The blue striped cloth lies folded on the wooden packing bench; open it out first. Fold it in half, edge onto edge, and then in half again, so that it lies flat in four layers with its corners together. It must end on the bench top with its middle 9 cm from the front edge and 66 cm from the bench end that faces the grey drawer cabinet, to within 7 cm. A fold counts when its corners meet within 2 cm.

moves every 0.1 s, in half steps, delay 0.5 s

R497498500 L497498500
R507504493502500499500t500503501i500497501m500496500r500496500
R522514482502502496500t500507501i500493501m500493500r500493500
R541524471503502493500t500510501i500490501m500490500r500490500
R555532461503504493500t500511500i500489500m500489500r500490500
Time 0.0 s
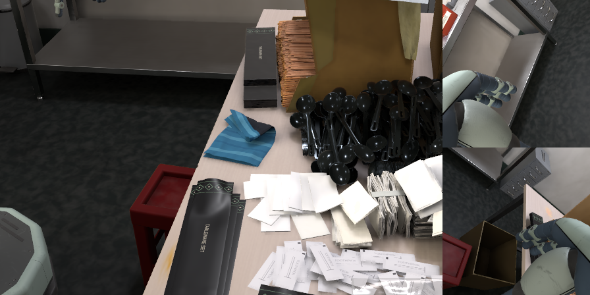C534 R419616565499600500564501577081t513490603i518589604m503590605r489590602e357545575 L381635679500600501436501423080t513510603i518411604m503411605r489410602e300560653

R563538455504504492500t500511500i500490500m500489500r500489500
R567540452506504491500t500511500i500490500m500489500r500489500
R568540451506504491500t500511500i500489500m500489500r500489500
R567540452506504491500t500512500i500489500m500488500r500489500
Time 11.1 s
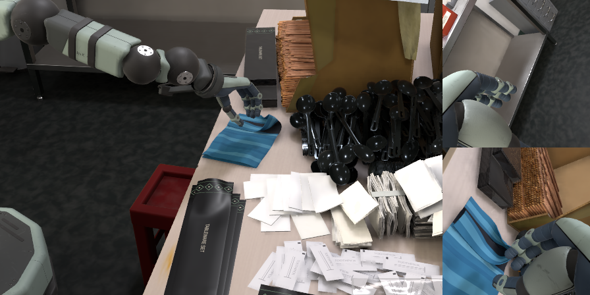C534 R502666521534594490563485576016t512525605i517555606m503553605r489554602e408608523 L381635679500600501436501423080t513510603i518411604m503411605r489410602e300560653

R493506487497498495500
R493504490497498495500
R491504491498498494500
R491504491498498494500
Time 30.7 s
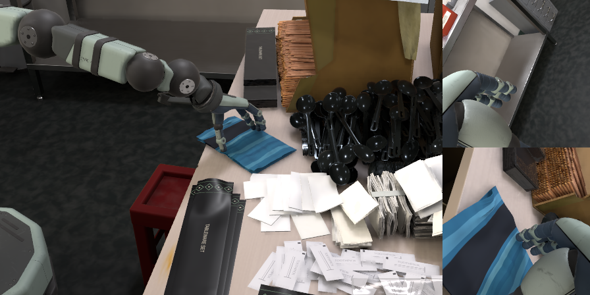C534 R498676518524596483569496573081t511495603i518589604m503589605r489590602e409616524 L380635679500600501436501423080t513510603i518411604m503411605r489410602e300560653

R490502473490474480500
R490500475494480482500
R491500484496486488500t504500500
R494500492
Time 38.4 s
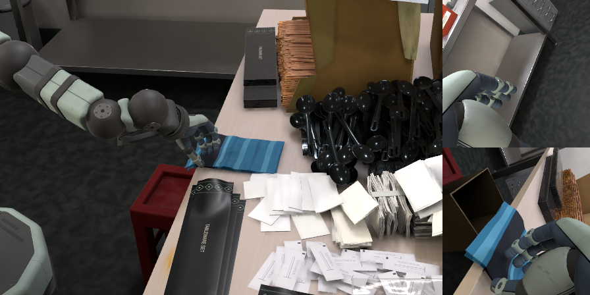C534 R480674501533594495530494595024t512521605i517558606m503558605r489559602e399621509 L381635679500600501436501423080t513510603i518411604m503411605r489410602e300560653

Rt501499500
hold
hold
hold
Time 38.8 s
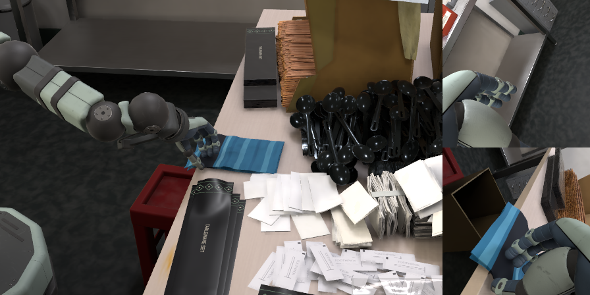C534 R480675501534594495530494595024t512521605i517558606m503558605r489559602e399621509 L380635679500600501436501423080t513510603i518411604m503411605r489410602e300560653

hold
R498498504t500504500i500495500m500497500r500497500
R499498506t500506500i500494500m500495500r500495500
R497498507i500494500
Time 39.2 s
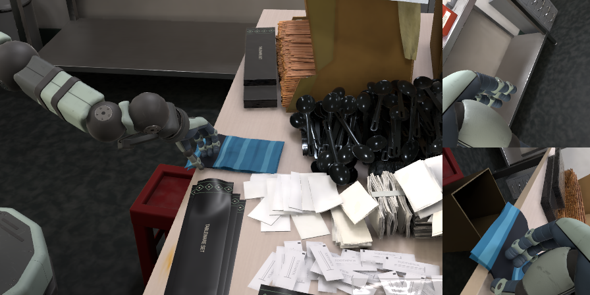C534 R480675501533594495530495595025t512521605i517558606m503558605r489559602e399621509 L381635679500600501436501423080t513510603i518411604m503411605r489410602e300560653

R497498507t500505500i500493500m500495500r500495500
R497498507t500505500i500493500m500495500r500495500
R497498507t500505500i500493499m500495500r500495500
R496498505t500505500i500492499m500495500r500495500
R496498505t500505500i500493499m500495500r500495500
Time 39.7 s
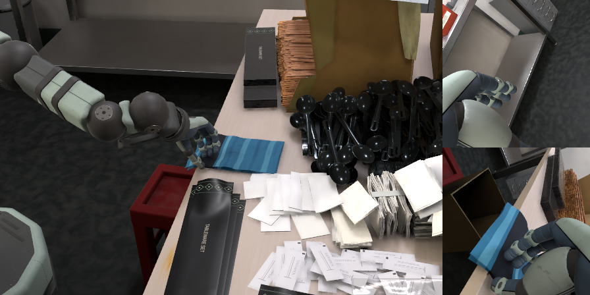C534 R480675502533594495530494595018t513524605i517554606m503555605r489555602e399621509 L381635679500600501436501423080t513510603i518411604m503411605r489410602e300560653

R497498507t500505500m500495500r500495500
Rt500506500i500494499m500495500r500495500
R496498505t500508499m500494499r500495500
Rt500503499i500497499m500494499r500495500
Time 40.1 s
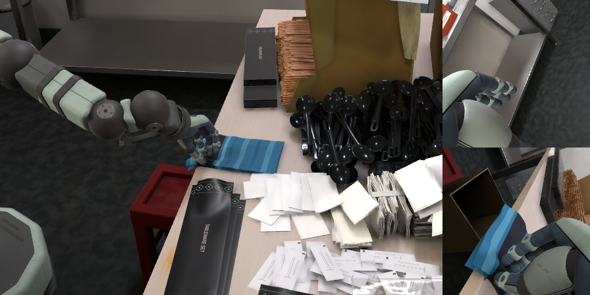C534 R481675503533594495530494595006t513530605i517546606m503549605r489550602e400621510 L380635679500600501436501423080t513510603i518411604m503411605r489410602e300560653

Rt501514495i499493497m501497498r500495500
Rt503531487i498484493m501493496
Rt506545474i497476486m501489492
Rt508548469i497474484m501487492
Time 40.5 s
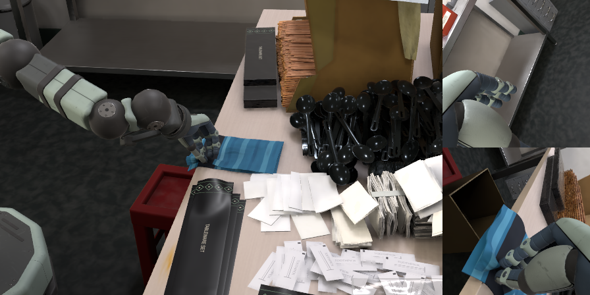C534 R481675504533594495530494595000t512531606i518543606m503544606r489544602e400621510 L380635679500600501436501423080t513510603i518411604m503411605r489410602e300560653

hold
hold
hold
hold
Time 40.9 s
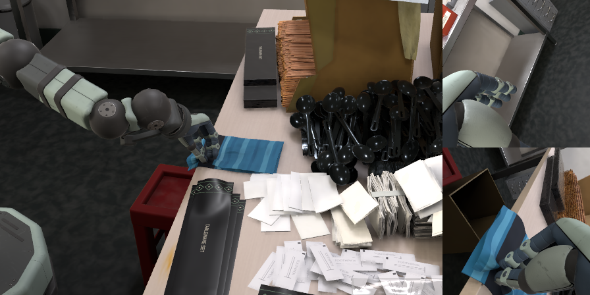C534 R481675504533594495530495595000t512531606i518542605m503542605r489539602e400621510 L381635679500600501436501423080t513510603i518411604m503411605r489410602e300560653

R504494502491500504500
R511488505480500507500
R517482507474500509500
R521480509469502508500
R525478514466500504500t508541471m500494496
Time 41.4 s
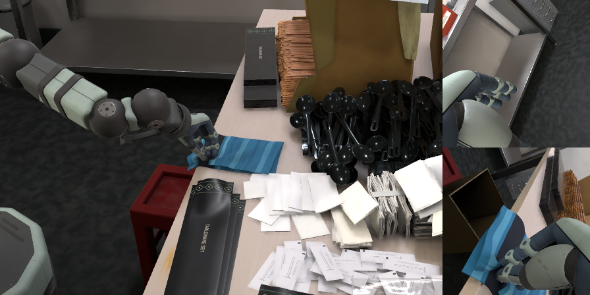C534 R481675504534594495530495595000t512534606i518543606m504539603r489538602e400621510 L380635679500600501436501423080t513510603i518411604m503411605r489410602e300560653

R528478522465498503500
R526482530464498501500
R527484537466498500500e523498545
R529486551468496500500e523492545
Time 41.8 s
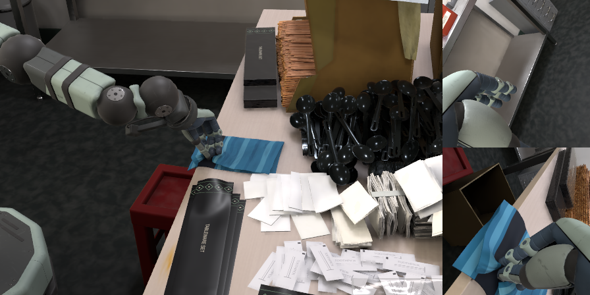C534 R484673504528594481530510595000t511537605i519544606m504536602r489538602e404620516 L381635679500600501436501423080t513510603i518411604m503411605r489410602e300560653

R530484562472496498500e523482553
R526488570482496496500e518484549
R518492573492498496500e514482547
R509500575e514480547
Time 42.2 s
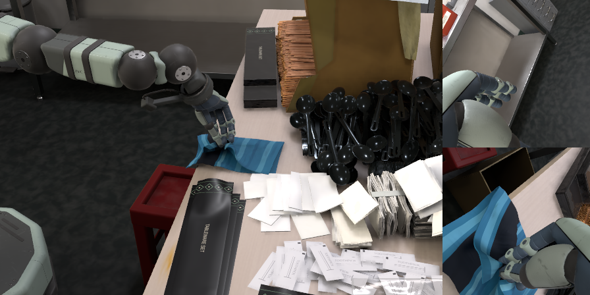C534 R491669509527586457528535589000t512538604i519544606m504537602r489538602e409620524 L381635679500600501436501423080t513510603i518411604m503411605r489410602e300560653

R500502576501500502500e512478548
R492504572511504505500e509474543
R486508566519508509500e506484533
R480512551527508510500e503488515
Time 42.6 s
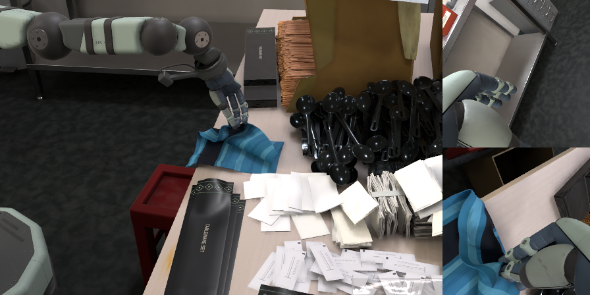C534 R498666522529578444526550583000t512538604i519545606m504537602r489538602e413616534 L381635679500600501436501423080t513510603i518411604m503411605r489410602e300560653

R475516540530508511500e498494501
R472518530531508512500
R470518524531506512500
R473514517527504510500
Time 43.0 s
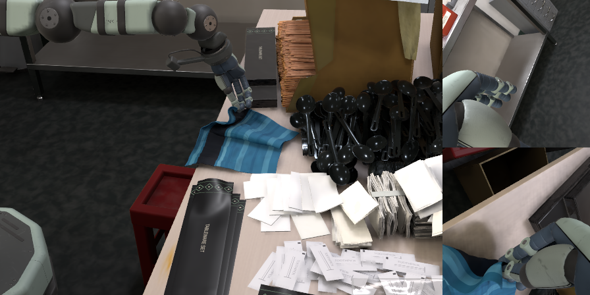C534 R499668538526581447527547584000t512538604i519545606m504537602r489538602e415612543 L381635679500600501436501423080t513510603i518411604m503411605r489410602e300560653

R477510509519504509500i495471483
R485504503511502505500
R491500501504500502500
hold
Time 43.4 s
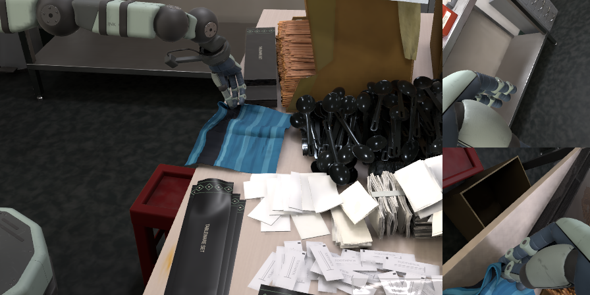C534 R494672546516592464529530591000t512538604i519544606m504537602r489538602e414611541 L381635679500600501436501423080t513510603i518411604m503411605r489410602e300560653

hold
hold
hold
R493498497
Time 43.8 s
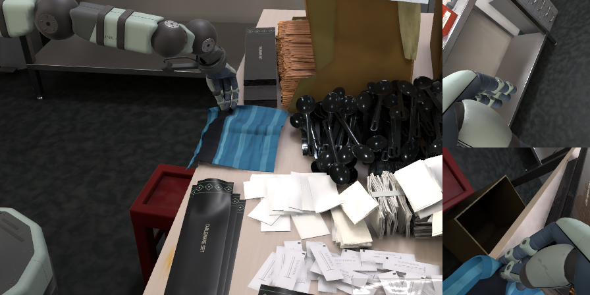C534 R491675549511596475529520593000t512538604i519544606m504537602r489538602e414611539 L381635679500600501436501423080t513510603i518411604m503411605r489410602e300560653

hold
hold
hold
hold
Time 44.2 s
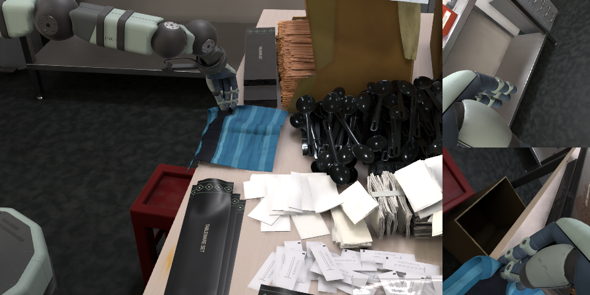C534 R491675549510596475529521593000t512538604i519544606m504537602r489538602e414611539 L381635679500600501436501423080t513510603i518411604m503411605r489410602e300560653

hold
R493496500503500498500t507536476i495475486m500496497r500503500
R493496500506500498500t503514492i498493496m499508501r499511501
R494496499509500499500t501486500i499514500m500525503r500524501
R496496501510500497500t501475501i499519500m499528503r500522500
R496496501512500496500t501468501i498522498
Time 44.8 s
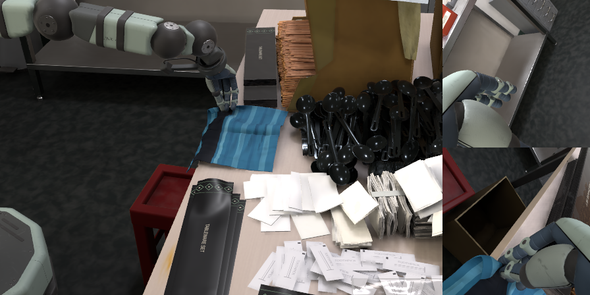C534 R491675548510596475529521593000t512538604i519544606m504537602r489538602e414611539 L381635679500600501436501423080t513510603i518411604m503411605r489410602e300560653

R496496501512500496500t500479500i499517498m500512500r501510499
R496496501513500498500t500492500i499509499
R496496501513500498500i500501500m500502500
R494496499512502496500t500502500i500498501
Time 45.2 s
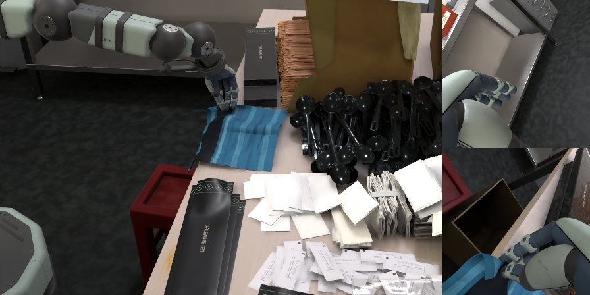C534 R491675548511597480530516594002t512535603i519550606m504550604r489554603e413612537 L381635679500600501436501423080t513510603i518411604m503411605r489410602e300560653

R494496502509500496500i500497501
R494496502508500497500
R496498501506500498500i500499500
hold
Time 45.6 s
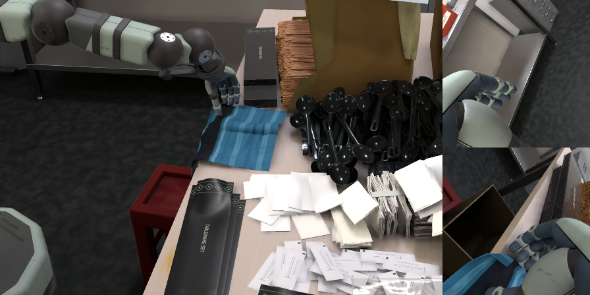C534 R491674549513599489530506595046t513510605i518570605m504567605r490567602e413613534 L381635679500600501436501423080t513510603i518411604m503411605r489410602e300560653

hold
hold
hold
hold
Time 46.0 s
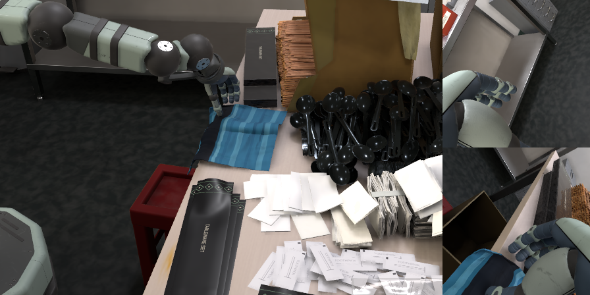C534 R491674549515599496530499595043t513512604i518567606m503567605r490567602e412613532 L381635679500600501436501423080t513510603i518411604m503411605r489410602e300560653

hold
R494494502
hold
hold
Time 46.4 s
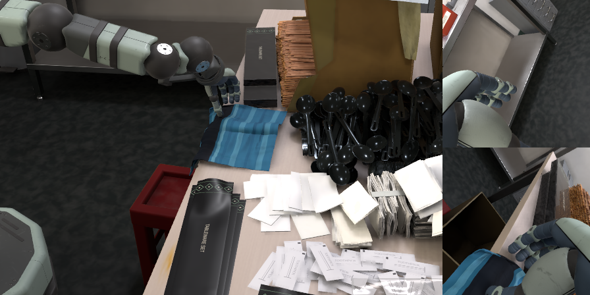C534 R491675549516599497530498595042t513512604i518567605m503567605r490567602e412614532 L381635679500600501436501423080t513510603i518411604m503411605r489410602e300560653

hold
R494480499t500496500i500504500m500503500r500503500
R497462492500500497500t500493500i500507500m500507500r500507500
R504462470496502488500t500490500i500510500m500510500r500510500
R509474444495502479500t500488500i500511500m500511500r500511500
R515486428493502473500t500488500i500511500m500511500r500511500
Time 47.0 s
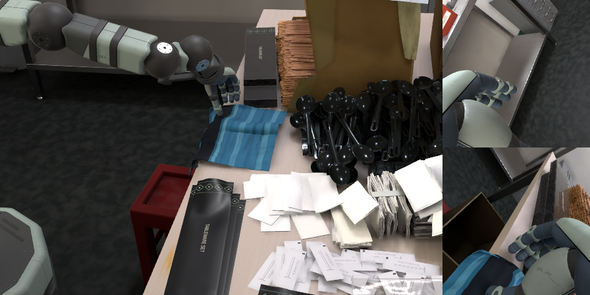C534 R491674549516599497530498595042t513512604i518567605m503567605r490567602e412613532 L381635679500600501436501423080t513510603i518411604m503411605r489410602e300560653

R517496421494504470500
R515502428494504470500
R512508437494502475500
R508518460496502483500
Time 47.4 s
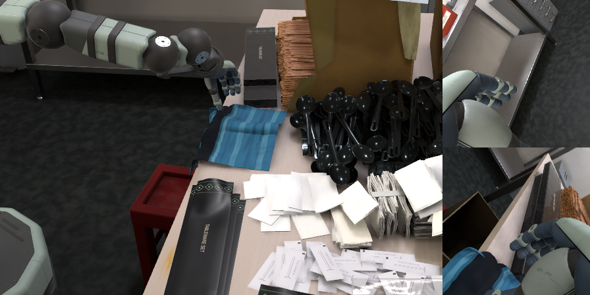C534 R493668545521598495531498595058t512505604i518575606m503575605r490575602e411612530 L381635679500600501436501423080t513510603i518411604m503411605r489410602e300560653

R502524482497500492500
R498516497
hold
R494498502
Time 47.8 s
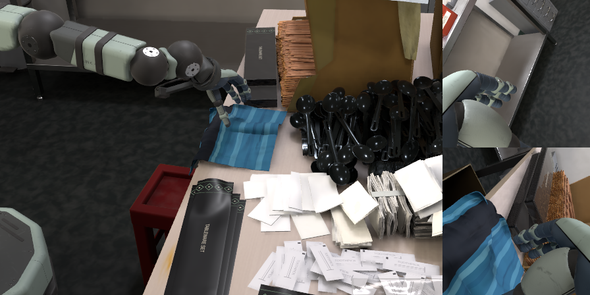C534 R497668529541591490532497595077t512494604i518584605m503584605r490584602e409615524 L381635679500600501436501423080t513510603i518411604m503411605r489410602e300560653

hold
hold
R495500503
R496504508
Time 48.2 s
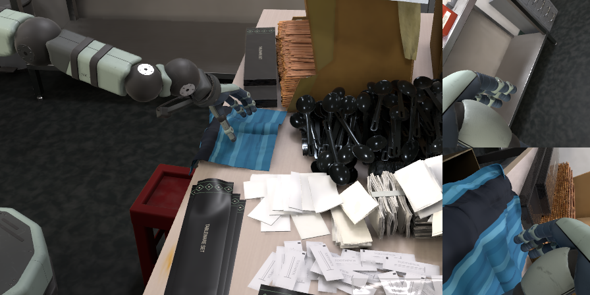C534 R499672525545588488531496595077t512494604i518584605m503584605r490584602e408616523 L381635679500600501436501423080t513510603i518411604m503411605r489410602e300560653

R497504510
R497504510
R497504510
R497506510
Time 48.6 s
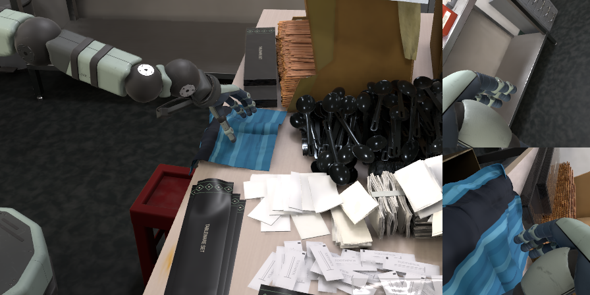C534 R499672525545588488532497595077t512494604i518584605m503584605r490584602e408616523 L381635679500600501436501423080t513510603i518411604m503411605r489410602e300560653

R495506506
R495506503
R494508502
R493508500
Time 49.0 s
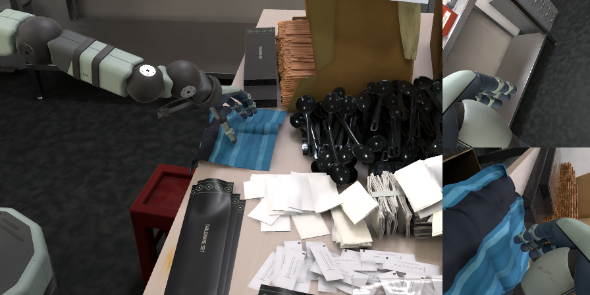C534 R499674527545588488532497595077t512494604i518584605m503584605r490584602e409616524 L381635679500600501436501423080t513510603i518411604m503411605r489410602e300560653

R494496499
Rt503501500
hold
R494496502
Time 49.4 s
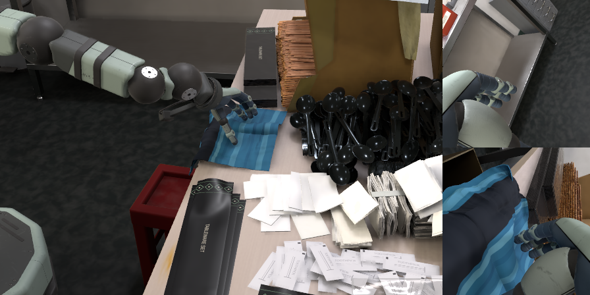C534 R500676528545588488532497595078t512494604i518584605m503584605r490584602e409617524 L381635679500600501436501423080t513510603i518411604m503411605r489410602e300560653

Rt502501501
hold
hold
R494498499t502498499i500503499m500503500r500503500
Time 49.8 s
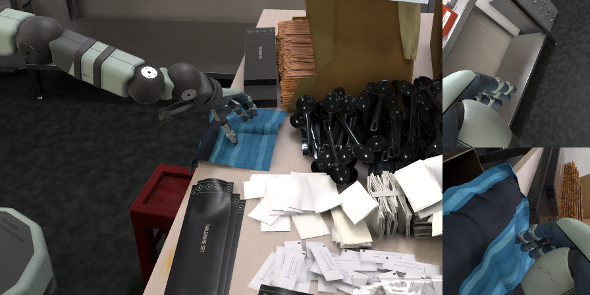C534 R500676527545588488532497595078t512494604i517584605m503584605r490584602e409617524 L381635679500600501436501423080t513510603i518411604m503411605r489410602e300560653

R494502499t502496499i500504499m500504500r500504500
R496504498500500497500t502495498
R499502496500498493500t502495499
R503502490499498488500t503497499
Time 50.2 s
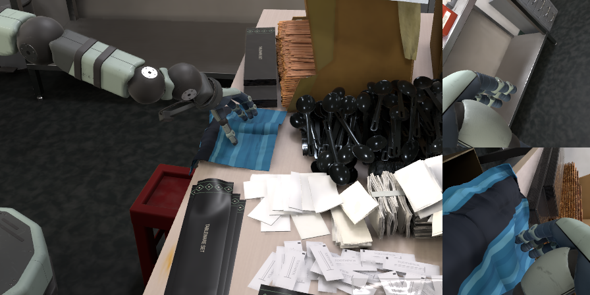C534 R499676528545588488531497595077t512494605i518584605m503584605r490584602e409617524 L381635679500600501436501423080t513510603i518411604m503411605r489410602e300560653

R506502488497496485500
R505502489497496485500
R503500490498496487500
R501500494499498491500t502502500
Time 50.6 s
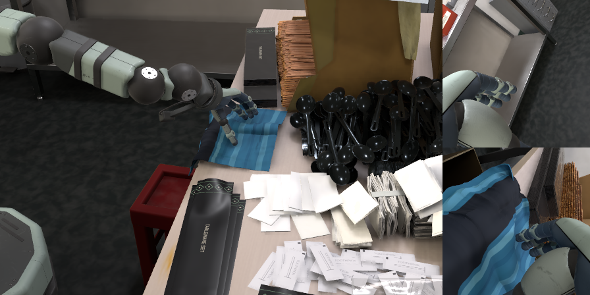C534 R500676527547588488531496595081t512491603i518588604m503588605r490588603e409617524 L380635679500600501436501423080t513510603i518411604m503411605r489410602e300560653

R498500497
Rt502503500
R496500501502498499500t502503501
Rt505504501
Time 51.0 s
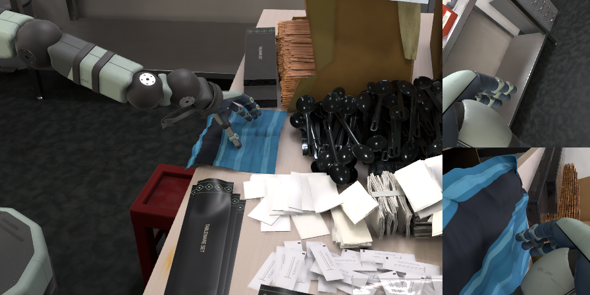C534 R502676525554583487529496596081t513488603i518588604m503588605r490588603e408618523 L380635679500600501436501423080t513510603i518411604m503411605r489410602e300560653

Rt505505501
Rt505506501
R494500502t503505501
Rt503503501
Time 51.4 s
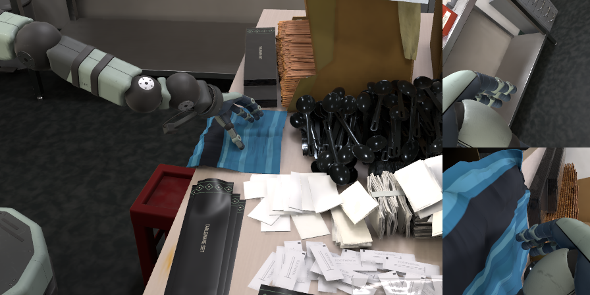C534 R503676524558581487528496596081t513490602i518588604m503588605r490588603e408619522 L381635679500600501436501423080t513510603i518411604m503411605r489410602e300560653

hold
hold
hold
R494484502t502506502i500497501m500499500
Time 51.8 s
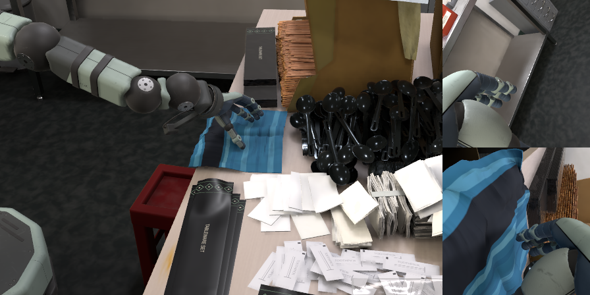C534 R503676524558581487527496596081t513492603i518588604m503588605r490588603e408619522 L380635679500600501436501423080t513510603i518411604m503411605r489410602e300560653

R492468503503500500500t500511503i500494501m500496500r500497500
R488460514503500505500t499512501i500491501m500492500r500493500
R481460528503500515500t498512500i500489500m500490500r500490500
R476472539505502521500t499509499i500489500m500489500r500489500
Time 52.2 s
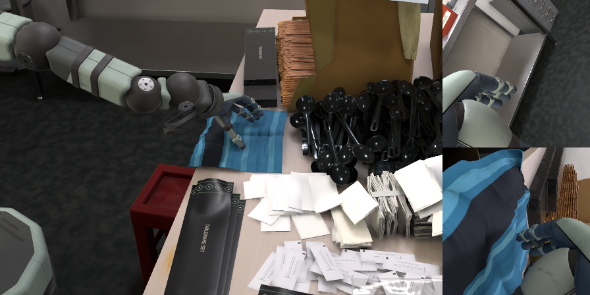C534 R503676524558581487527496596081t513491603i518588604m503588605r490588603e408619522 L380635679500600501436501423080t513510603i518411604m503411605r489410602e300560653

R474484546506502525500t500508500i500490500m500489500r500489500
R472490550507500527500t500509500i500490500m500489500r500489500
R471492553508500529500t500511500i500489500m500489500r500489500
R473492551507500527500i500490500m500489500r500489500
